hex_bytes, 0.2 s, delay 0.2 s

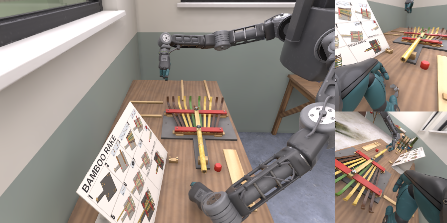R -6 469 1090, 0 100 0, -4 0 -100, 25, tips 16 19 106, 16 75 108, 6 43 74, -10 40 66. L 142 644 442, 36 87 35, 70 -1 -71, 28, tips 16 -17 107, 16 -77 108, 6 -43 74, -10 -40 66. Base. Camera 650, 0 54 84, 100 0 0

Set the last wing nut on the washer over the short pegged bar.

800800800800800800BDF8008008008008008008008008008008008007FC80F8927F380281EB4E800800800800800800800800800800800800800800800
